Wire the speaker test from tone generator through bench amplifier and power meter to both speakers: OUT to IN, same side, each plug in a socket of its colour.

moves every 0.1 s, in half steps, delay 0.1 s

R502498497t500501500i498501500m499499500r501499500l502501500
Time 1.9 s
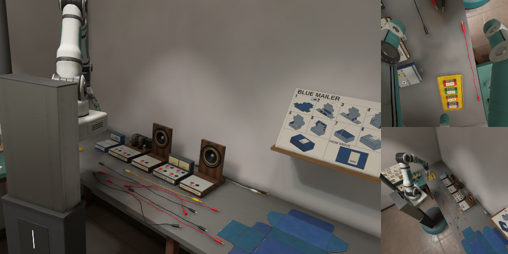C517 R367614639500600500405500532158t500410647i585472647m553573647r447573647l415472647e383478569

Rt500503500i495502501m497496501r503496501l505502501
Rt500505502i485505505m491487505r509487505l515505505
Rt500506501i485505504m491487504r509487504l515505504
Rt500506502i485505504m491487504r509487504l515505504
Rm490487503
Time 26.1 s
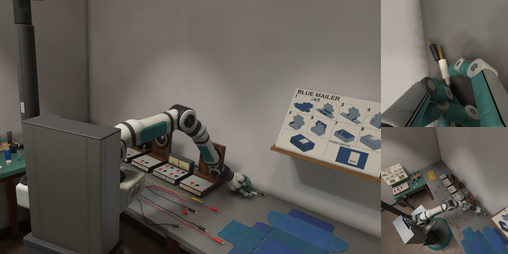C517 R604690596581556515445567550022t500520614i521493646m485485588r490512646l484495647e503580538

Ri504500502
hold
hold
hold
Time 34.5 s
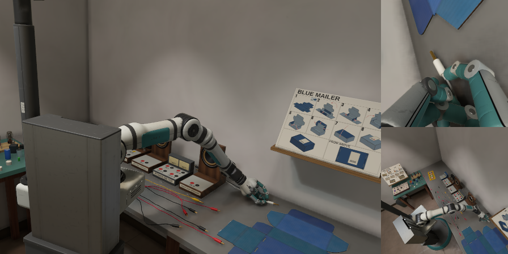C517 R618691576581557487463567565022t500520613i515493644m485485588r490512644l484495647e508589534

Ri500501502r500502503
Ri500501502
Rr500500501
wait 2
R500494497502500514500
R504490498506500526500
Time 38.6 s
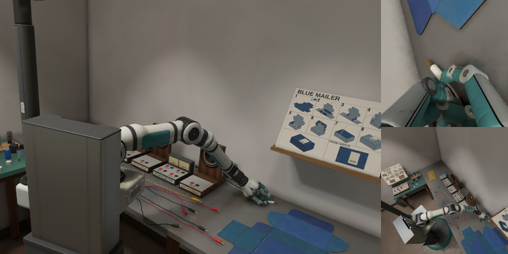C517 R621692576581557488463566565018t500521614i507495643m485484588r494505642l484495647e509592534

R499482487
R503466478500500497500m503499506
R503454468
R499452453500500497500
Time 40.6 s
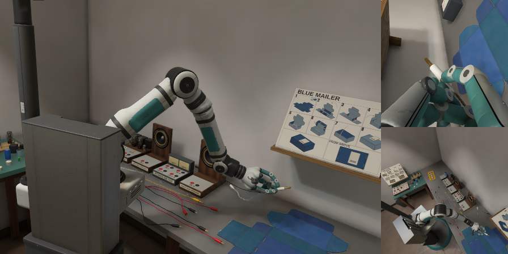C517 R607640521594531486484577562018t500521614i508495643m485484586r494505642l484495647e496534504

R456406496498502489500
R453404503499500487500
R451406507499500487500
R448408514498500489500
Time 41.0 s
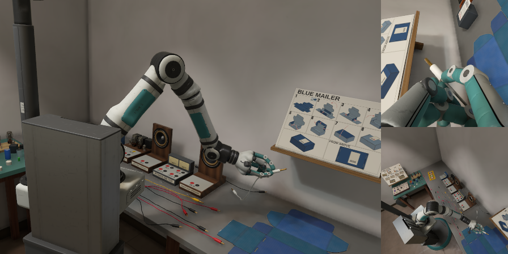C517 R598622520596523486490579561017t500521613i508495643m485485587r494505642l484495647e485525501

R448408522498500489500
R447408526499502487500
R446410528498502486500
R446412530497500488500
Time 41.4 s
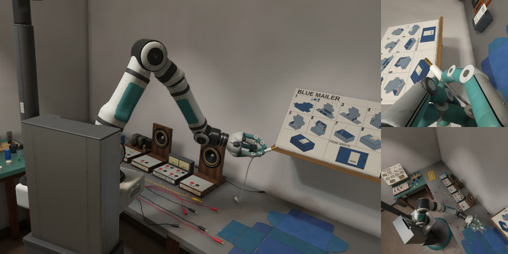C517 R587602525598514485497580560018t500521613i508495643m485485586r494505642l484495647e470516497

R446412530498500489500
R447410529499500487500
R447410529498500489500
R449414527498500489500
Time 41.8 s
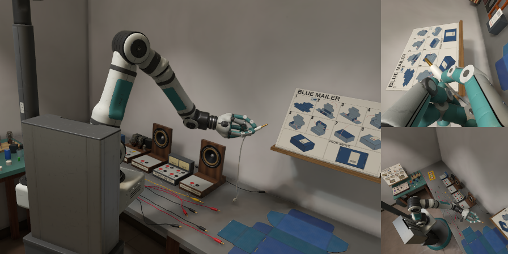C517 R575582531599505485505581559017t500521613i508495643m485485587r494505642l484495647e456511491

R453422525500500490500
R466442517499500492500
R479460512499500494500
R491480506
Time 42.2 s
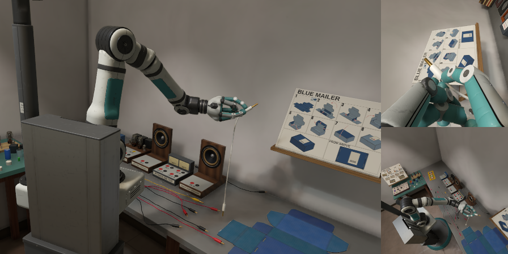C517 R565565537599498485511581558018t500521613i508495643m485485586r494505642l484495647e446509484

hold
hold
hold
hold
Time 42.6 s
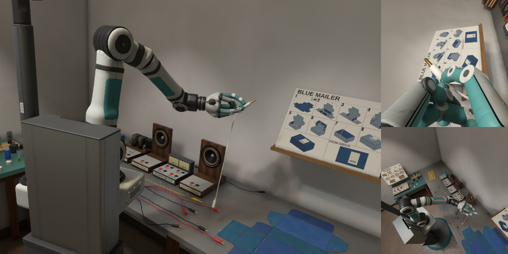C517 R564563538599497485511581558017t500521613i508495643m485485586r494505642l484495647e446509484

hold
R501500498
hold
hold
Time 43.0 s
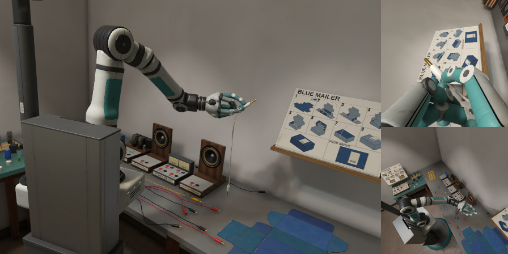C517 R564563538599497485511581558018t500521613i508495643m485485587r494505642l484495647e446509484

hold
hold
hold
hold
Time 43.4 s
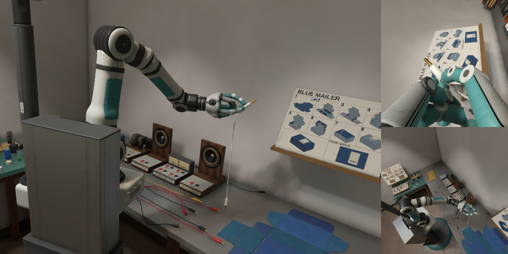C517 R564564538599497485511581558018t500521613i508495643m485484586r494505642l484495647e446509484

hold
hold
hold
hold
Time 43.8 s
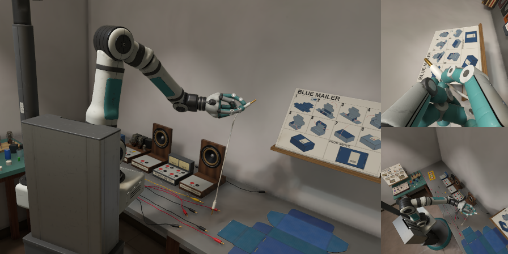C517 R564564538599497485511581558018t500521613i508495643m485485587r494505642l484495647e446509484

hold
hold
hold
hold
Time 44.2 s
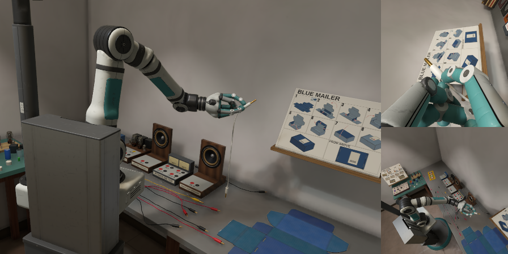C517 R564564538599497485511581558018t500521613i508495643m485484586r494505642l484495647e446509484

hold
B500501500
B501506500
B502515500
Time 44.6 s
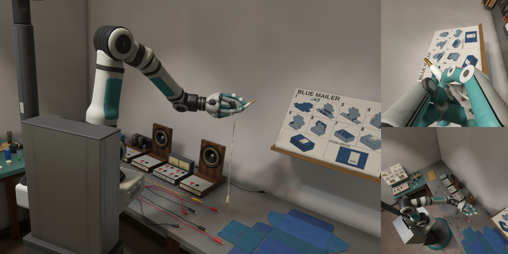C517 R564564538599497485511581558018t500521613i508495643m485485587r494505642l484495647e445509484

B504525500
B505535500
R494498501 B506544500
B507551499
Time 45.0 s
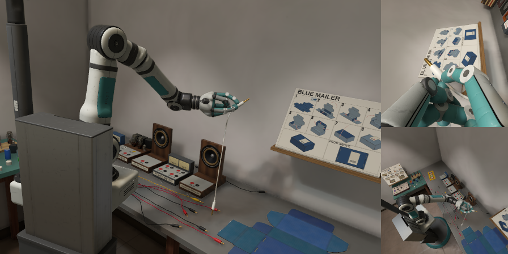C517 R554564543599497485511581558018t500521613i508495643m485484586r494505642l484495647e432509491

B508557499
B508561500
B509565500
B509567499
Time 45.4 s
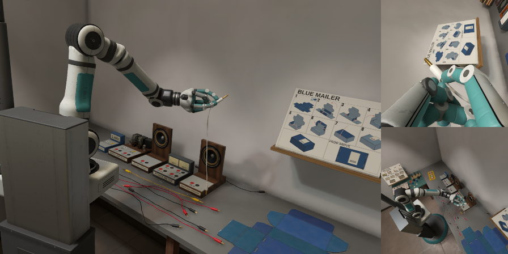C517 R531564554599497485511581558018t500521613i508495643m485485586r494505642l484495647e409509503

B509568499
B509566500
B509563500
B508559500
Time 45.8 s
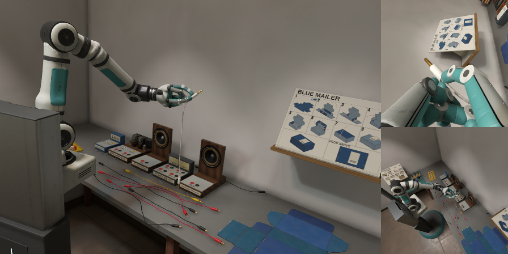C517 R507564566599497485511581558018t500521613i508495643m485485586r494505642l484495647e389509513

B507554499
B506548499
B506540500
B504530500
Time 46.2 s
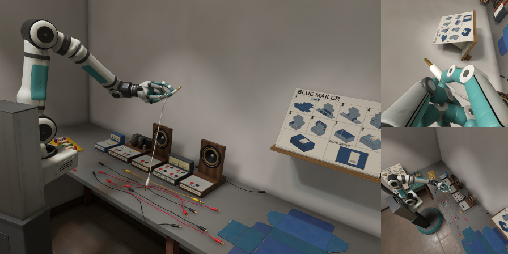C517 R483563578599497485511581557018t500521613i508495643m485485586r494505642l484495647e364509525

B503521500
B501511500
hold
hold
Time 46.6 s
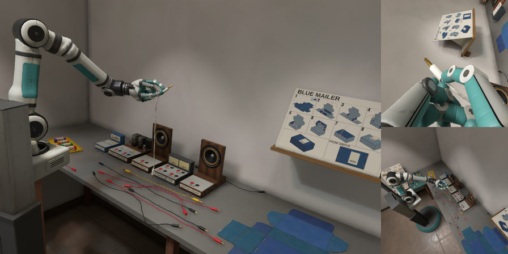C517 R477564581599497485511581557018t500521613i508495643m485485586r494505642l484495647e358509528

hold
hold
hold
hold
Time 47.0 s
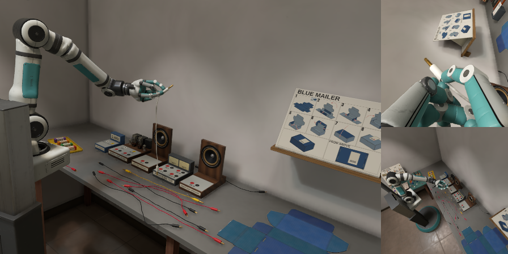C517 R477564581599497485511581558018t500521613i508495643m485484586r494505642l484495647e358509528

hold
hold
hold
R490500507500496500500
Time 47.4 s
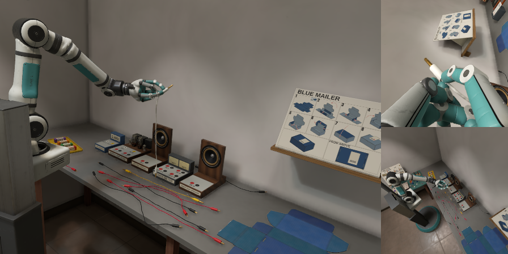C517 R477564581599497485511581558018t500521613i508495643m485485586r494505642l484495647e358509528

R474502519500492500500
R454502533502488501500
R439504547502482501500
R430506556502478501500
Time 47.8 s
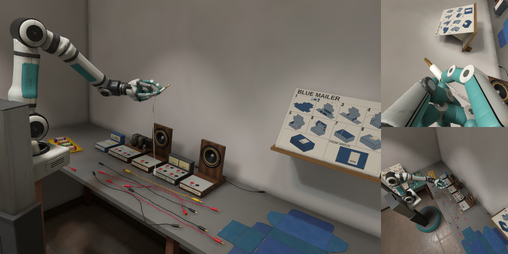C517 R472564585599498490508581558018t500521613i508495643m485484586r494505642l484495647e356509526

R428506559500478503500
R426506558502476504500
R426508558503476502500
R426506558502476501500
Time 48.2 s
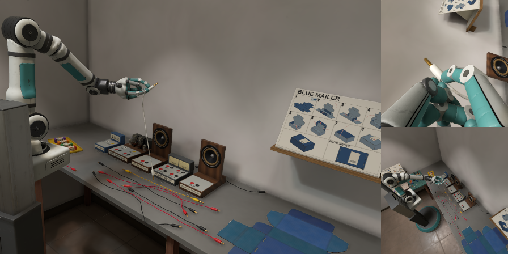C517 R456566599600499507497580560018t500521613i508495643m485485586r494505642l484495647e353508521

R428508559500476503500
R428506559500476503500
R428506559502478501500
R429508562502478501500
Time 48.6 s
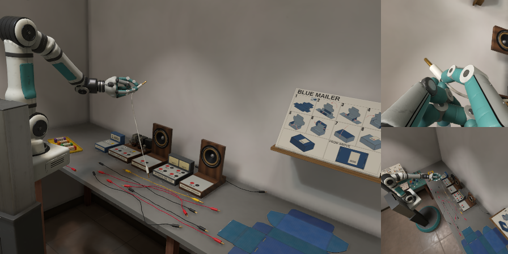C517 R437568614597500526484579559018t500521613i508495643m485484586r494505642l484495647e352508519

R429510562500478503500
R428510559502478504500
R429512558502478504500
R430520556503480507500
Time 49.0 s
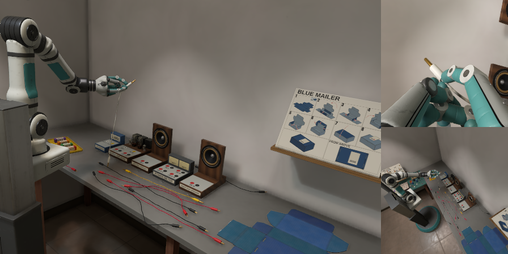C517 R423570627592502539475579556018t500521612i508495643m485485586r494505642l484495647e353508521

R434528554505482511500
R437540551505486513500
R439552545506488516500
R441560541506490519500
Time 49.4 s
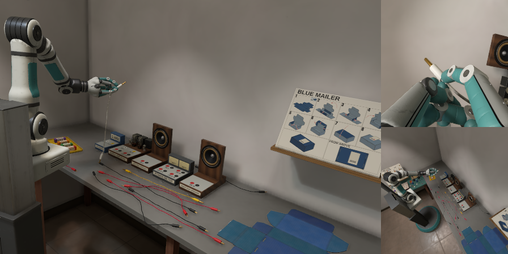C517 R408576639586506550463575555018t500521613i508495643m485484586r494505642l484495647e353509528

R446564538506492522500
R448568534508496523500
R448568534508498523500
R448570534508498523500
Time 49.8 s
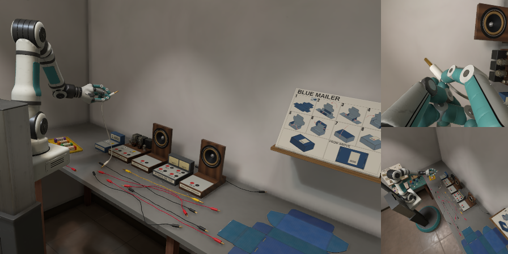C517 R394593649581518555448563557018t500521612i508495643m485484586r494505642l484495647e350511543

R448568534509498521500
R448570534509500521500
R448568534510502524500
R453564538513506527500
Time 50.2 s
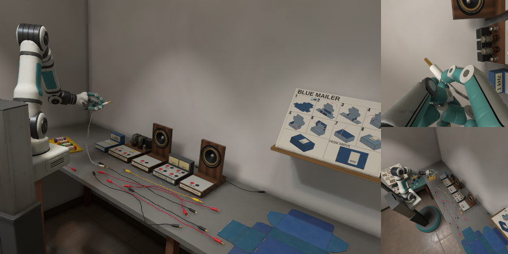C517 R383607656578526557439552560018t500521613i508495643m485484586r494505642l484495647e347515554

R460560538516508526500
R469554537519512526500
R476544534520514527500
R484536533522516528500
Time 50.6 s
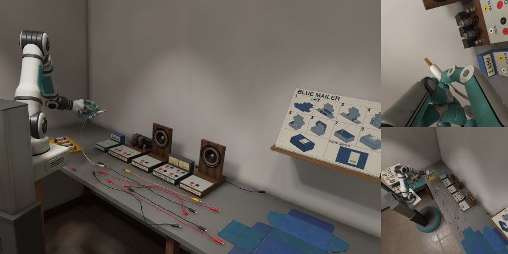C517 R374620665576534555436532569018t500521613i508495643m485484586r494505642l484495647e342522566

R491532530523516526500
R493528530523518523500
R496524529523518523500
R497522528523518523500
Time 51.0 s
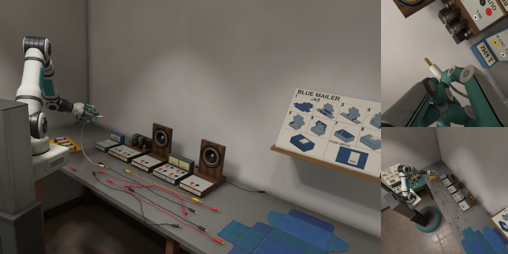C517 R371628673576539551442508581018t500521613i508495643m485484586r494505642l484495647e340527574

R500520527524518525500
R501518526524518525500
R503518527524520522500
R503516527524520522500
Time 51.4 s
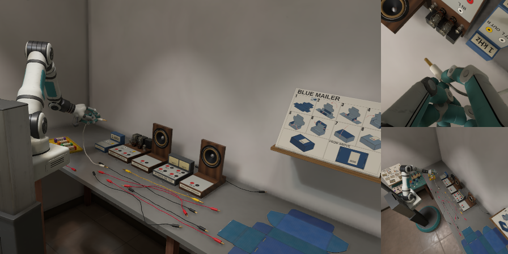C517 R371634680576545548457480588018t500521613i508495643m485484585r494505642l484495647e339533581

R504516525524520522500
R504514525524520522500
R504514525524518522500
R504516525524518522500
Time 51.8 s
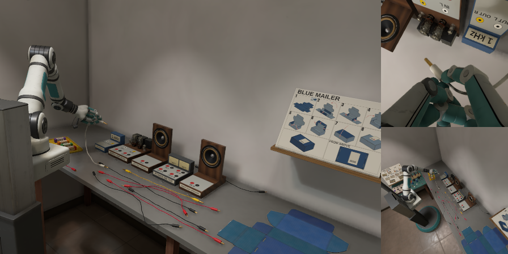C517 R371638685576548544473462588018t500521612i508495643m485484586r494505642l484495647e339537585

R504514525524520522500
R504514525524522522500
R504514525525520520500
R504516525523520519500
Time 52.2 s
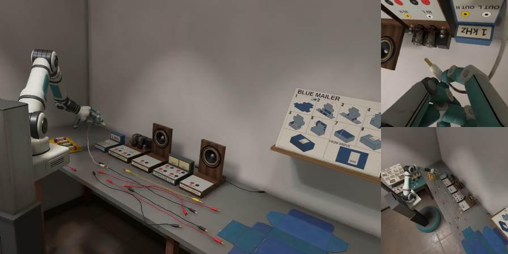C517 R372642692574553541497441581018t500521613i508495643m485484586r494505642l484495647e340543590

R506514526522520521500
R506514526524520522500
R504514525525522520500
R504514525525522520500
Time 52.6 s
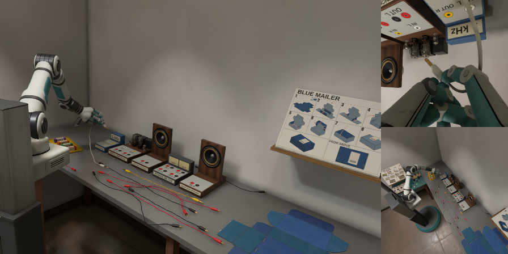C517 R373646698572557540519429568018t500521612i508495643m485484586r494505642l484495647e341548594

R504514525525520520500
R504512525525520520500
R504514525523522519500
R504514525523522519500
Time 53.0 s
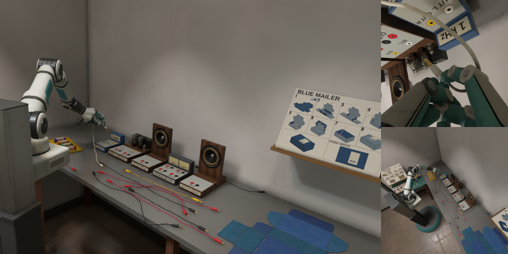C517 R373649704570560539537423552018t500521613i508495643m485484586r494505642l484495647e342552597

R504514525525522520500
R504516522524522522500
R504516522522522521500
R505518521522522521500
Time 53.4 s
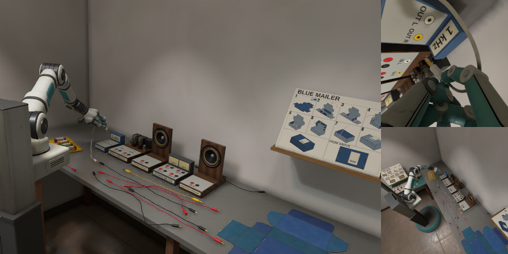C517 R374654710566565538558424528018t500521612i508495643m485484586r494505642l484495647e343559601

R506520519523522519500
R507522515522524521500
R506524512520524520500
R506524509519522518500
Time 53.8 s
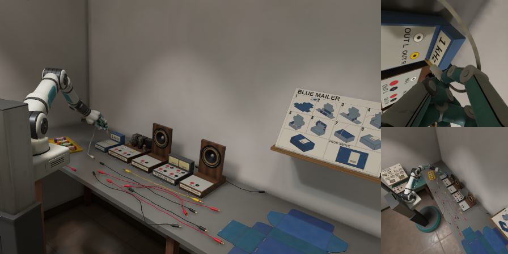C517 R375659714563568537572431504018t500521613i508495643m485484586r494505642l484495647e344565604

R507526505517522517500
R507518505514516515500
R504512501510510510500
R503502500
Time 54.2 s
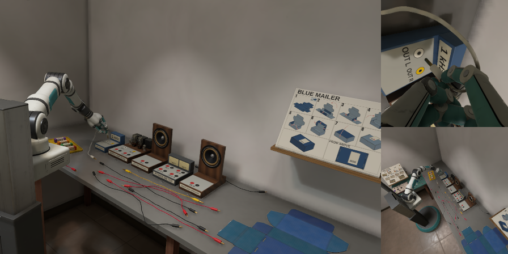C517 R376664716561571536579440487018t500521613i508495643m485484585r494505642l484495647e345568605

R502500497502502501500
hold
hold
hold
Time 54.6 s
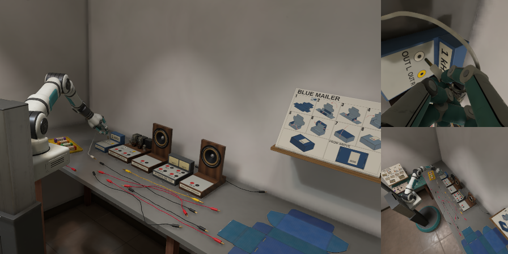C517 R376665716560571536579441484018t500521613i508495643m485484586r494505642l484495647e346569605

hold
hold
R502494497
hold
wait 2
